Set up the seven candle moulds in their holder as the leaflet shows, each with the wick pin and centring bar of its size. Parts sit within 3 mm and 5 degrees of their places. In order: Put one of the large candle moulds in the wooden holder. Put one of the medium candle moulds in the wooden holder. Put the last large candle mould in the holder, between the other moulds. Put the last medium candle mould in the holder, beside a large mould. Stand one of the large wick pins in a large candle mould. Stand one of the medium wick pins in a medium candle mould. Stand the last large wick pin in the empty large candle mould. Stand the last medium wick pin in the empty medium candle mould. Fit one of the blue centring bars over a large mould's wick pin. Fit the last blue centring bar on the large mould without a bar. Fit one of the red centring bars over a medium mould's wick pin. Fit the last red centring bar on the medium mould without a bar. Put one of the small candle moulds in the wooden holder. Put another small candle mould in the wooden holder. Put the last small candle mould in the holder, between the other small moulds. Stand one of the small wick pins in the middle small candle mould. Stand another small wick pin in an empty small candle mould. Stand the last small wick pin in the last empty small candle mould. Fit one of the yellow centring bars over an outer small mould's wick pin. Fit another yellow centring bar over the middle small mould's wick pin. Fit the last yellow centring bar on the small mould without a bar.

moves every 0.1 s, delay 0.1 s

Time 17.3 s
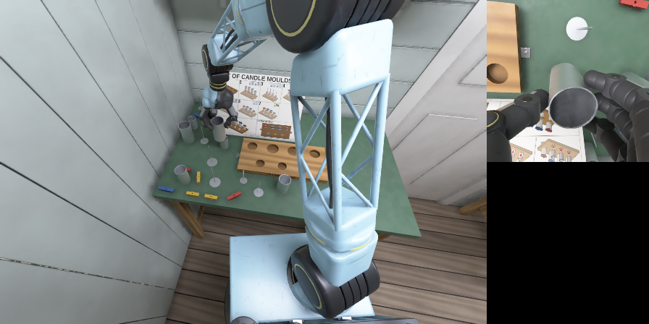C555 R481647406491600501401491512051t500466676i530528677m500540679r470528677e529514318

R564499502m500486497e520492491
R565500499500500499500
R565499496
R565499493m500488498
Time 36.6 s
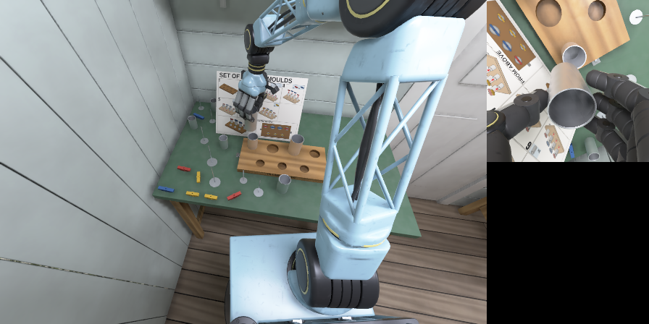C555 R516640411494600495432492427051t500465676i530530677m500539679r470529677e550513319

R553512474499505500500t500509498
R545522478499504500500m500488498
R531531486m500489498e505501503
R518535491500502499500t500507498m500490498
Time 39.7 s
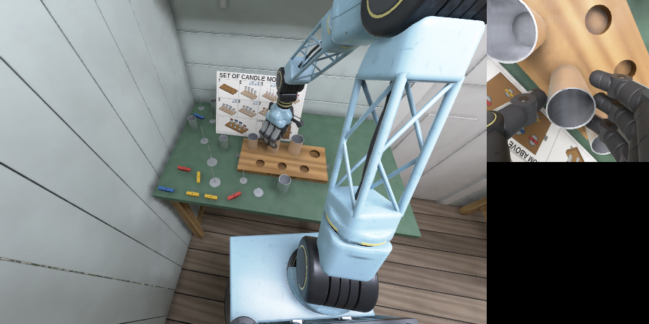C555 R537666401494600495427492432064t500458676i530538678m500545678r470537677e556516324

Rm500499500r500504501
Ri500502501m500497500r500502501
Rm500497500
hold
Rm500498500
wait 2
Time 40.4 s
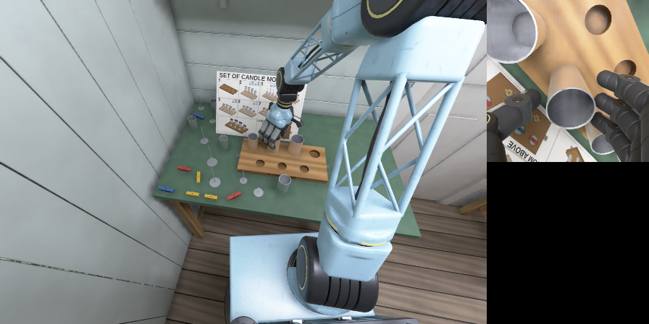C555 R537666401494600495427492432066t500454676i530543678m500543678r470543678e556516324

R500489500
R500478499
R501469493500503500500t500501500i500499500
R502469485499506499500
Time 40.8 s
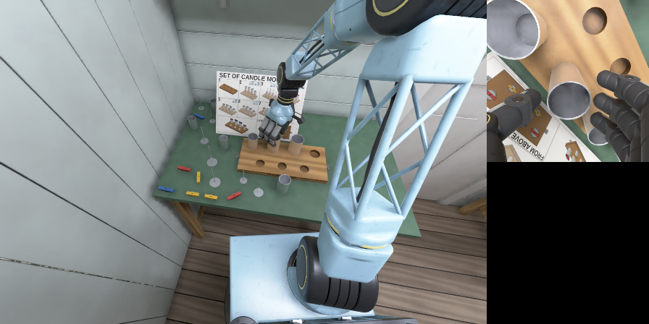C555 R537658400494600495426492433065t500454676i530543678m500543678r470543678e556512319

R503478469498510499500
R504490455497513499500
R506500445497516498500
R507504441496517498500
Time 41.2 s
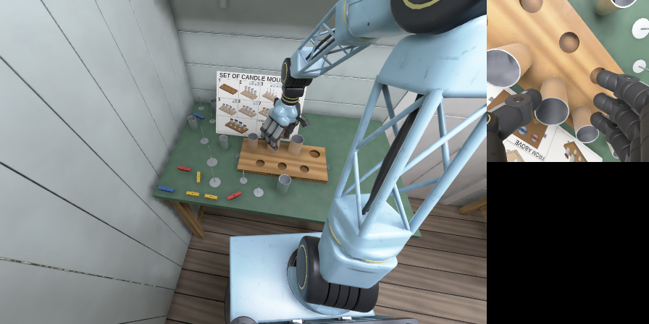C555 R539653383495600493415492448065t500455676i530543678m500543678r470543678e553506303

R506507439496518498500
R507508440496517499500
R506510445496515499500
R505512453497512499500
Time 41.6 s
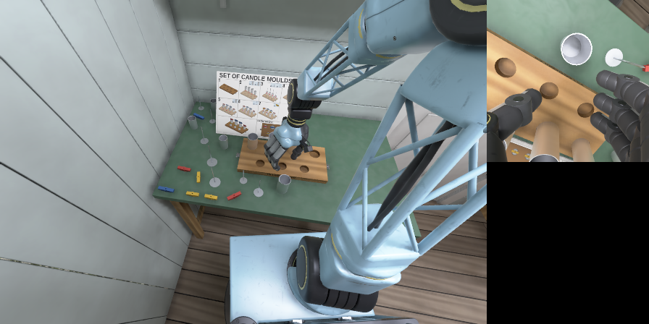C555 R542656359495599490405492470065t500455676i530543678m500543678r470543678e551502288

R504515469498508499500
R502515482498504500500
R501510493
hold
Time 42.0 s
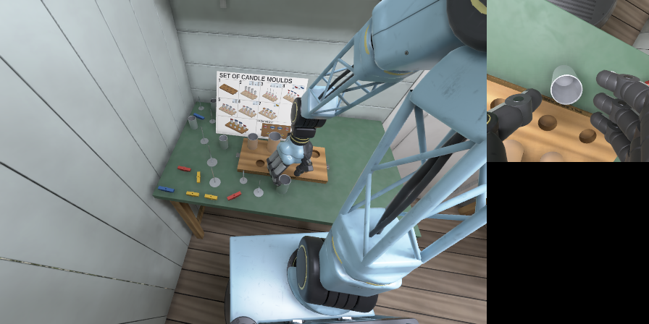C555 R543662349494599489403492478065t500455676i530543678m500543678r470543678e551502286

R500500500
hold
hold
R500500500500501500500
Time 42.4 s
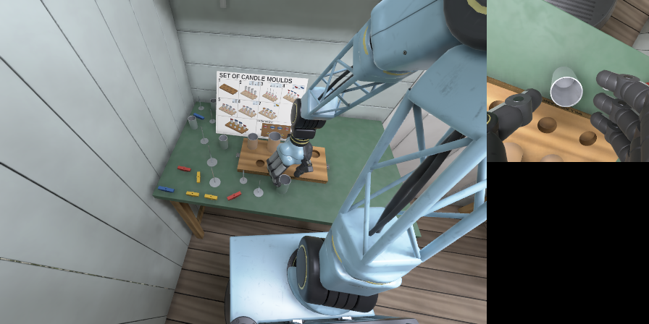C555 R543662349494599488403492478065t500455676i530543678m500543678r470543678e551502287

R500504500
R500510500t500504500i500497500m500498500r500498500
R499517500t500501500i500498500m500499500
R499522500t500502500m500499500
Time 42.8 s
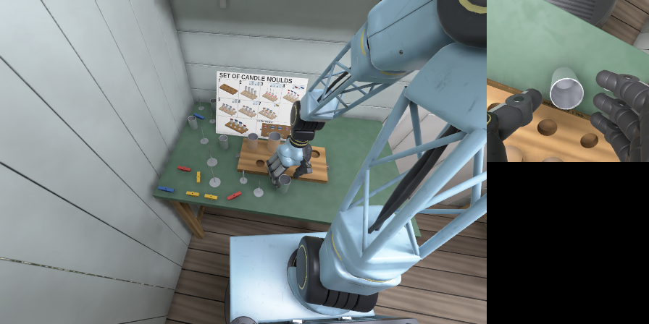C555 R542666349494599488403492479062t500457676i530541678m500542678r470542678e552503291

R500521500t500506499i500496499m500496499r500496499
R501517500t500503500i500496500m500497500r500497500
R500510500t500506500i500493500m500494500r500494500
R500505500t500507500i500492500m500492500r500492500
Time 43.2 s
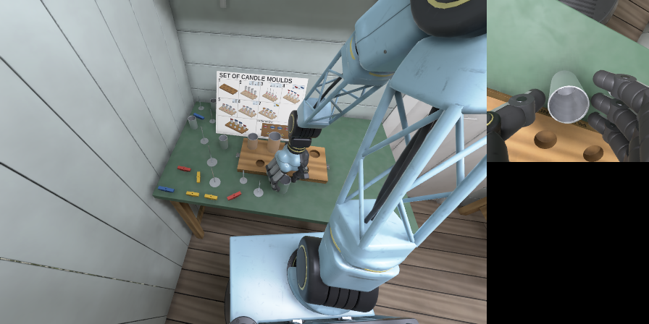C555 R542673349494599488403492479055t500460675i530537678m500539678r470538678e553505299

R500501500t500510500i500495500m500490500r500489500
Rt500504500i500495500m500495500r500495500
Rt500499500i500495500m500501500r500495500
Rt500503499i500498499m500498499r500500499
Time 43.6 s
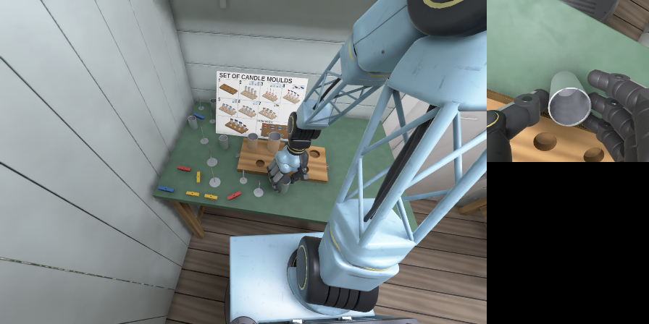C555 R542673349494599488403492479045t500465676i530530678m500534678r470530678e553505300

Rt500509498i500497499m500495499r500497499
R500494500t500514496i500495498m500492498r500496498
R501485501i500496499r500496499
R505474504500501500500t500511497i500495499m500489498r500495499
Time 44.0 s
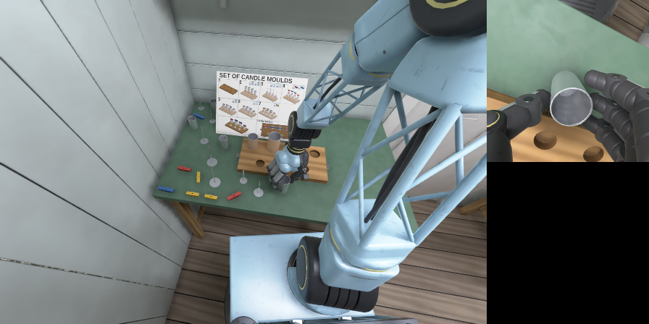C555 R542672349494599488403492479043t500469675i530527677m500535678r470527677e553505299

R510466510500505500500m500487498
R519466519500508500500t500509498
R530473530500511500500i500498500m500485497
R539482538499514500500t500509498r500499500
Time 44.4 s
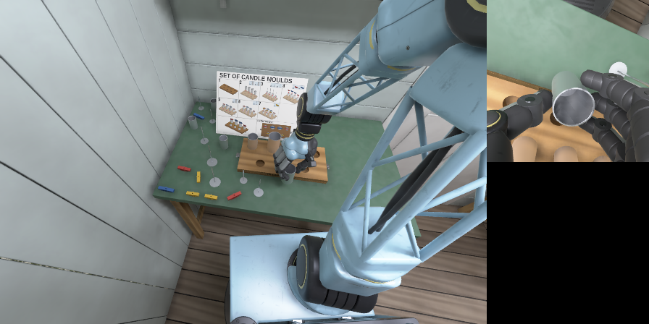C555 R550658357493599490401492489042t500470675i530523676m500536679r470523676e553502288

R544490544499515500500
R545494546500515500500
R546495546500515499500
R546496545500514499500
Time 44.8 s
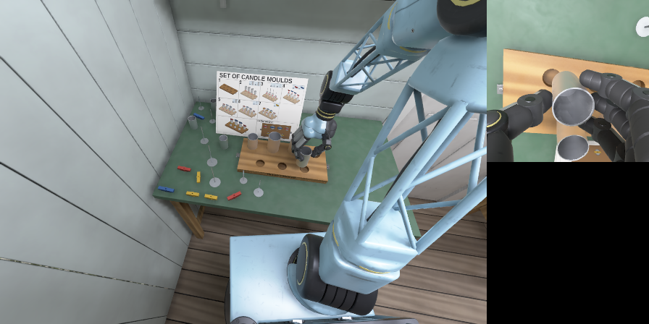C555 R566654373491599490401491508042t500470675i530522676m500536679r470522676e558504297

R543499543501513499500
R537507536501512500500
R527516527501509500500
R517522517501506499500
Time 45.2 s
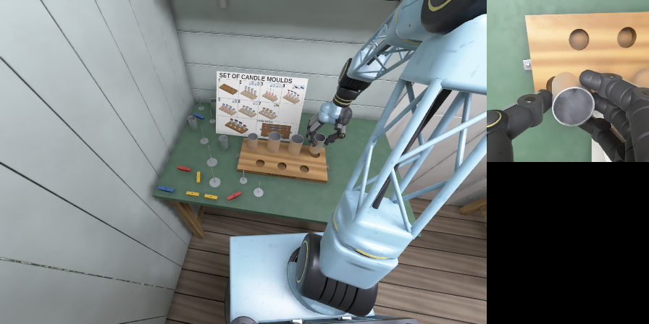C555 R583655390489599492404491526042t500470675i530522676m500536679r470522676e565510311

R507522508501503499500
R501515501
R499507499
hold
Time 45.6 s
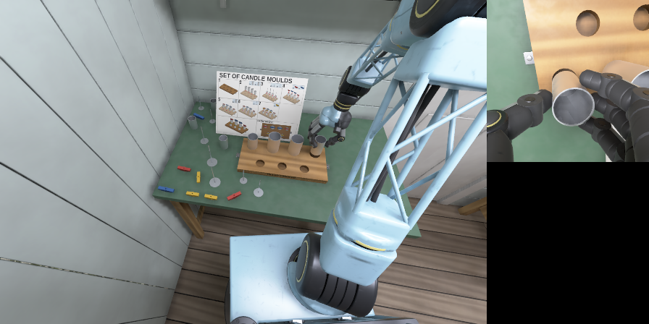C555 R586663393489599493405492530042t500470675i530522676m500536679r470522676e569514319

hold
hold
R501506499501500501500
R503511498501500503500
R503512499
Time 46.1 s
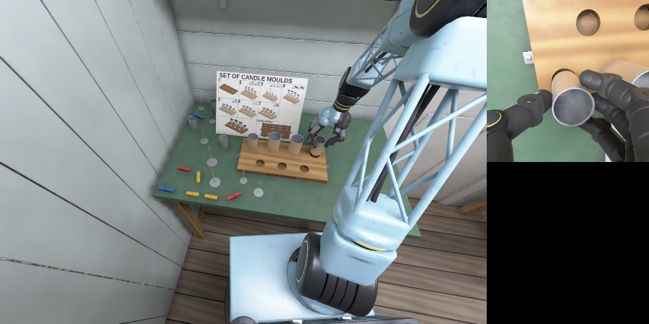C555 R586665393488599494405491530042t500470675i530522676m500536679r470522676e570515320

R501510500
R499511499t500509498m500484496r500499500
R500512499
hold
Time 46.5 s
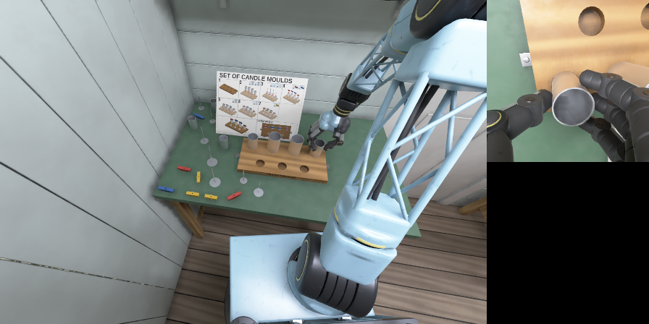C555 R587670393487599494405489530042t500470675i530522676m500536679r470522676e572517323

R500502500
hold
Rt500509498m500485497
Rt500506499m500489498
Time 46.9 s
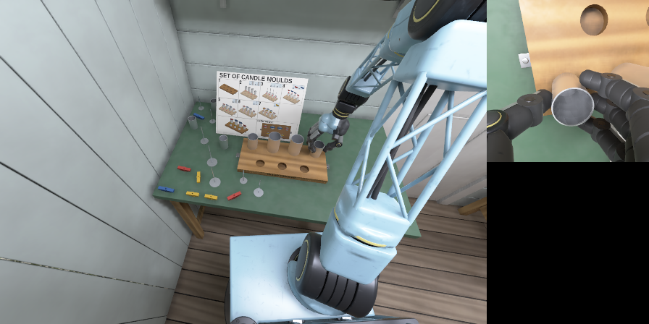C555 R587671393487599494405489530042t500470675i530522676m500535678r470521676e572517323

Rt500502499m500496499
Rt500499500m500501500
Ri500501500r500501500
Rt500499500i500502500m500501500r500502500
Rt500499500
Rt500497500i500504500m500503500r500504500
Rt500492500i500510501m500507500r500510501
Rt500490500i500513501m500508499r500514501
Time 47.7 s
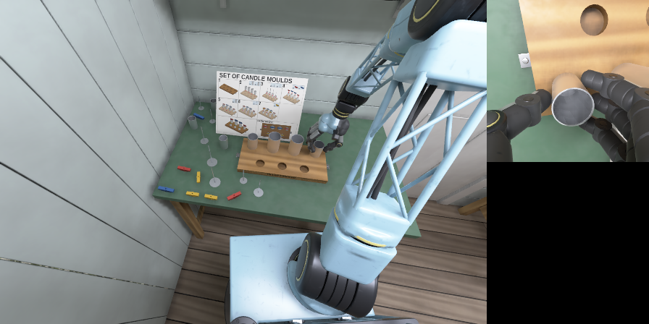C555 R587671393487599494405489530048t500467675i530525676m500539679r470524676e572517323

Rt500493500i500512501m500504499r500512501
Rm500500499r500508501
Ri500504501m500498500r500504501
Rm500497501
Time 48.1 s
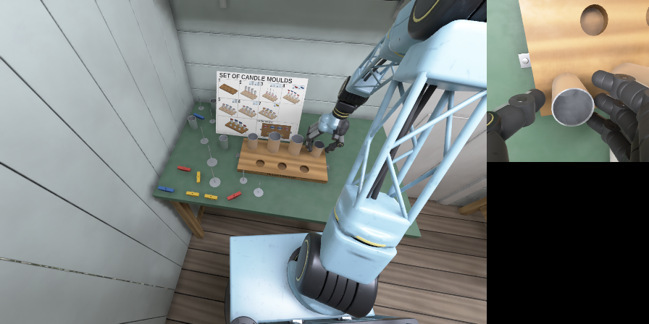C555 R587671393487599494405489530061t500459675i530538678m500543678r470538678e572517323

Rm500497500
Rm500496500r500501500
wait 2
R500490500
R499478499t500501500i500498500m500499500r500498500
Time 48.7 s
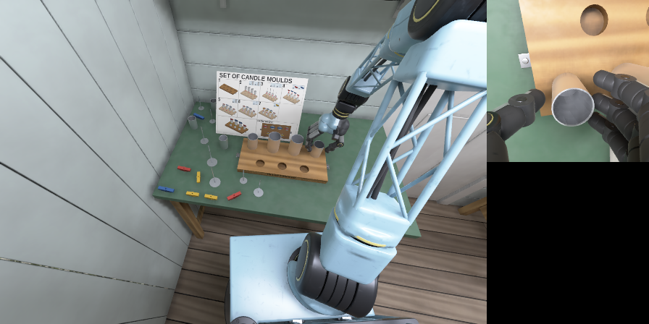C555 R587671393487599494405489530056t500459675i530539678m500539678r470539678e572517323

R492466497t500505500i500495500m500495500r500495500
R483462495t500508500i500491500m500492500r500491500
R467465491501500500500t500511500i500489500m500489500r500489500
R453473486t500511500i500488500m500488500r500488500
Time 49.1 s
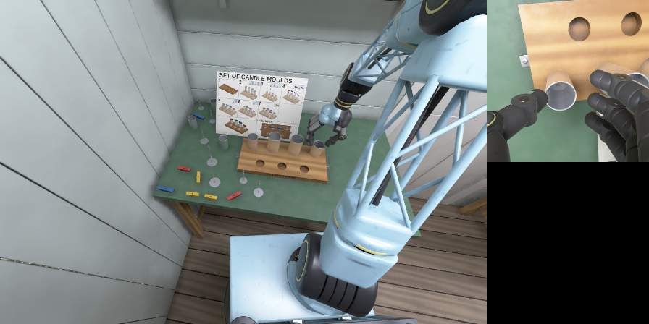C555 R580655390487599495405489530043t500465675i530531678m500532678r470531678e565510311

R444483483501500501500t500511500i500489500m500488500r500489500
R441491482501500501500t500504500i500495500m500495500r500495500
R441497482501500501500t500504500i500496500m500496500r500496500
R440499482501500501500t500500501i500499500m500499500r500499500
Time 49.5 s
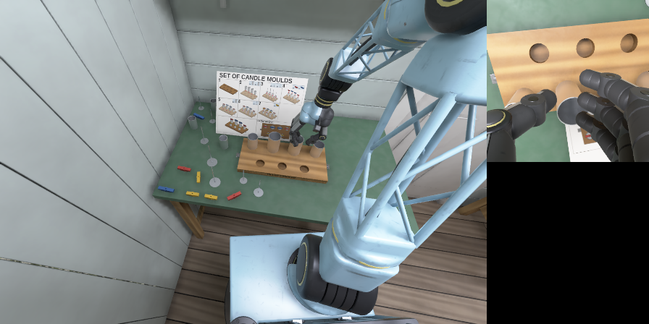C555 R555651383487599497405488530025t500474675i530522678m500523678r470522678e557505300

R440500482502500501500t500503499i500497499m500498499r500498499
R441499481t500500501i500499500m500499500r500499500
R440499481502500501500t500501500
R440500482t500505499i500498500m500498500r500498500
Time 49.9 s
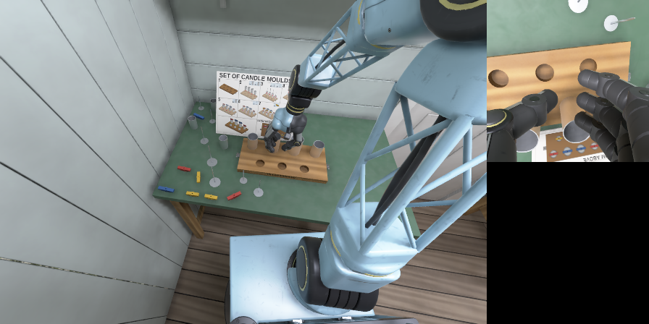C555 R530651376487599500405487530023t500475676i530521678m500521678r470521678e550503292

R440500482501500502500t500501500i500500501m500499500r500500501
R441499482502500502500t500503500i500499500r500499500
R441499481t500500501i500501500r500501500
R440499481502500501500
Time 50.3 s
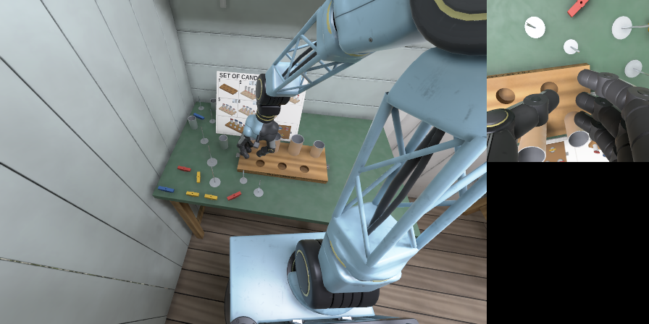C555 R505650368486599502405486529019t500477676i530520678m500520678r470520678e545502289

R440500482
R441501482501500501500
R445501484
R451502485501499502500
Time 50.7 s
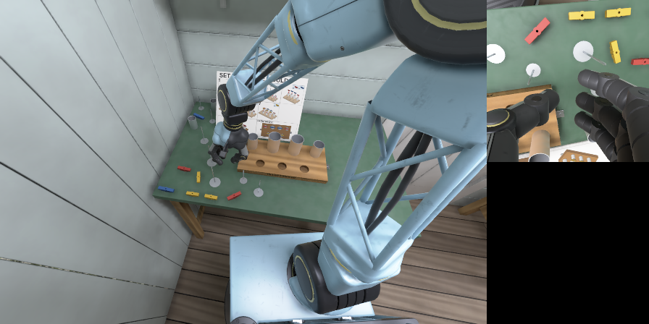C555 R484651361486599504405486529020t500477676i530521678m500520678r470521678e541502289

R464503489
R476503492
R488502497
hold
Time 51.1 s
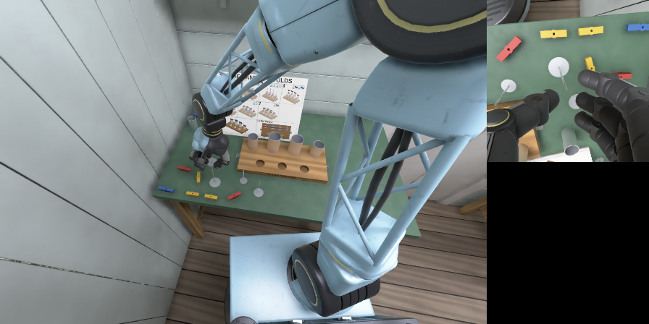C555 R469652357485599504405484529020t500477676i530521678m500520678r470521678e536504292

hold
R501500500
R500501500t500503500i500498500m500499500r500499500
R501508501t500506500i500495500m500496500r500495500
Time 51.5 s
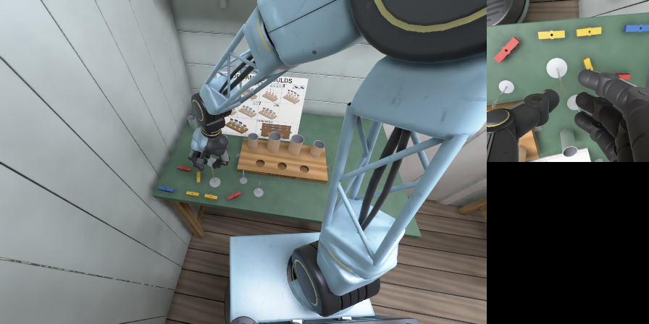C555 R469652357485599504405484528019t500477676i530520678m500520678r470521678e536504292

R503516503i500495500
R502520502500501500500t500506500i500495500m500496500r500495500
R501519501t500506500i500495500m500496500r500495500
R500511499t500506500i500495500m500496500r500495500
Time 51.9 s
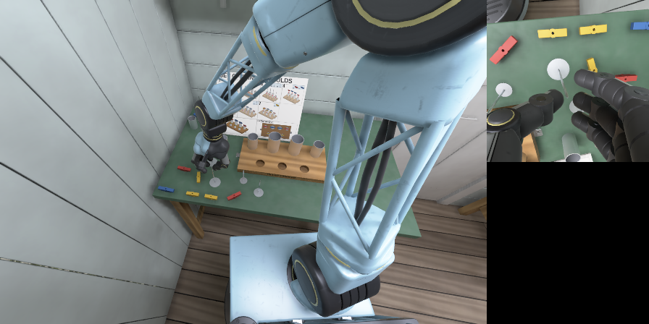C555 R470658358485599504406484529010t500483676i530515678m500516678r470516678e535505297

R500504500t500506500i500495500m500496500r500495500
Rt500506500i500494500m500496500r500495500
Ri500495500m500496500r500495500
Rt500502499i500499500m500499500r500500499
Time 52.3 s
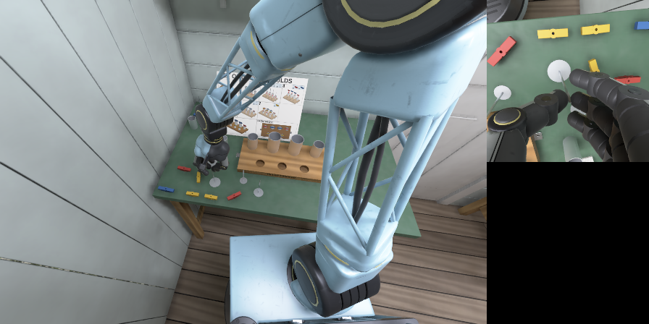C555 R470660358485599505406484529001t500489677i530509678m500513679r470510678e534506299

Rt500504498i500500499m500498499r500500499
R500499500t500506497i500499499m500496498r500500499
R501496501
R503490502i500498499m500495498r500498500
R508484505m500494498
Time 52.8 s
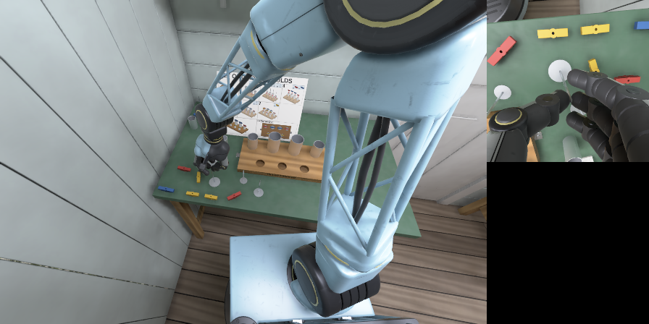C555 R470659358485599505406484529000t500491676i530507677m500514678r470509677e535505298

R515478509
R524473515
R532470521
R541470527
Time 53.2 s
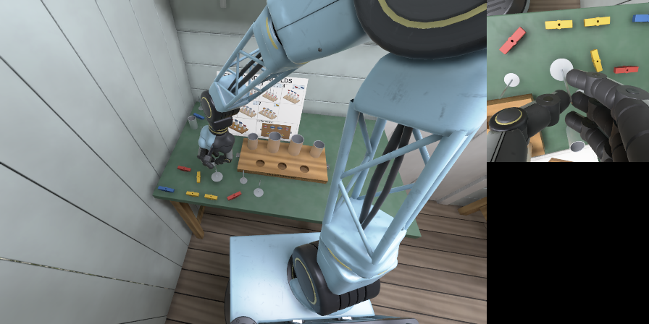C555 R478650363484599505406484529000t500491676i530506677m500514678r470508677e540503290

R547471530500500499500
R551473533
R552476534
R553478535
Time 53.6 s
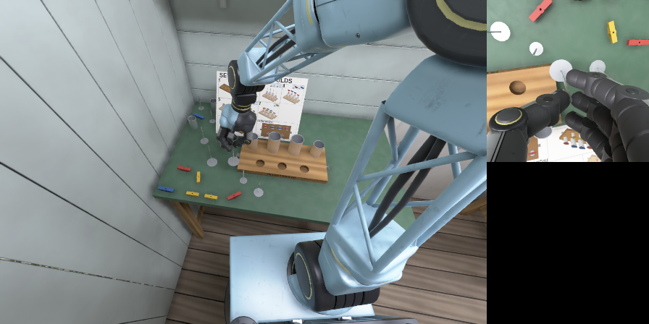C555 R497637375484599505406484529000t500491676i530506677m500514678r470508677e545502286

R553479534
R553480533
R551483533
R545488529
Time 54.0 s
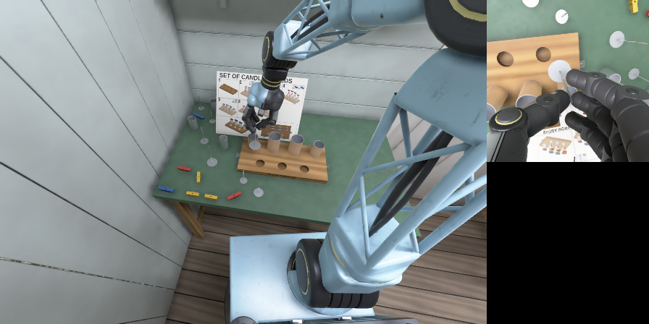C555 R520629389484599505406484529000t500491676i530506677m500514678r470508677e549502289

R538493524
R529498518
R521501514
R512503508
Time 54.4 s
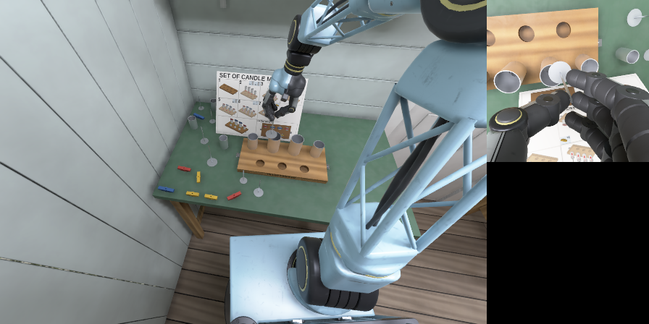C555 R533626398484599504406484529000t500491676i530506677m500514678r470508677e551503294

R505504503
R501504501
hold
hold
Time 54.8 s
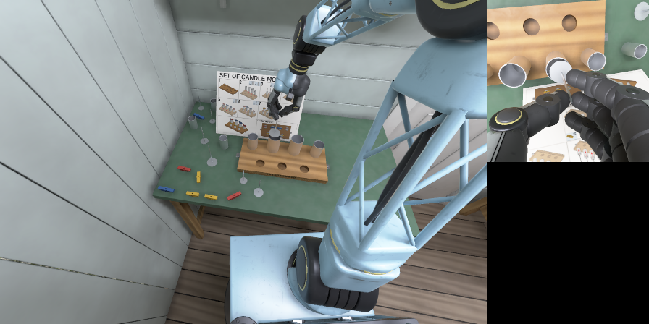C555 R537628400485599504406484529000t500491676i530506677m500514678r470508677e552504296

hold
R501501500
R502503500
R502504501
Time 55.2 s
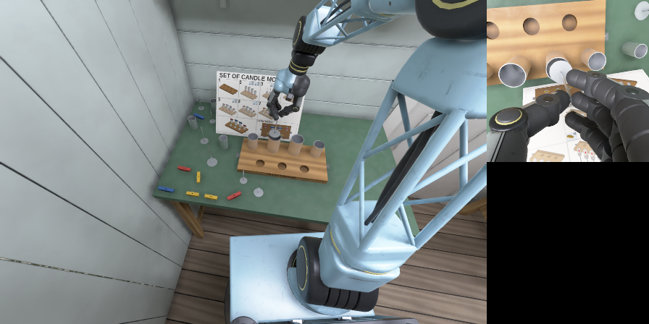C555 R537628400485599505406484529000t500491676i530506677m500514678r470508677e552504297

R501504501
R501504501
R501504500m500493497
R501505500
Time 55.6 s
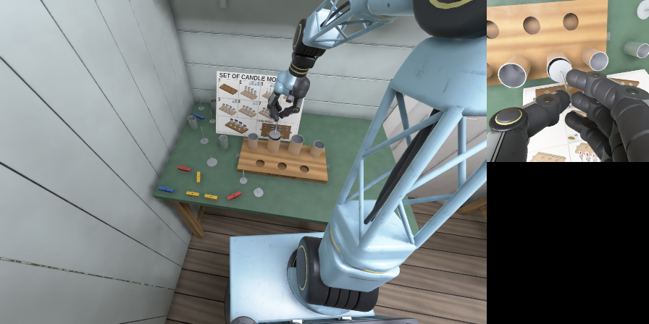C555 R537630401485599505406484529000t500491676i530506677m500514678r470508677e553504297

R501508500
R500515500
R500522500e497504511
R500530500
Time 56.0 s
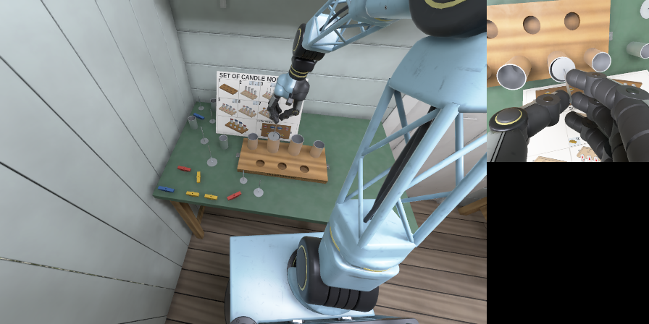C555 R537635401485599505406484529000t500491676i530506677m500513678r470508677e552505301

R499534500t500502499m500495498r500501500
R500535500m500494498
R500534500t500503499r500500499
R500527499t500504499r500499500
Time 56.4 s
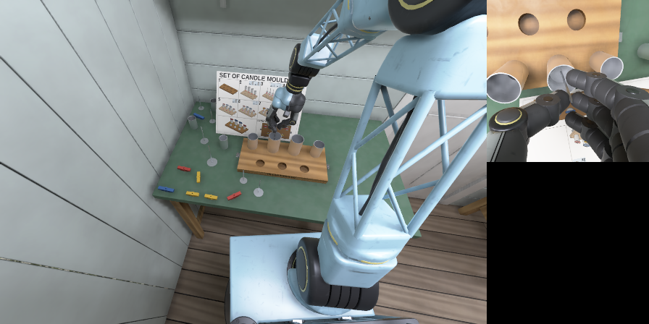C555 R537649401485599504406484529000t500490676i530506677m500513678r470508677e553508309

R501518499
R500509499
R500503500t500503499
Rt500502499i500501500m500495498r500501500
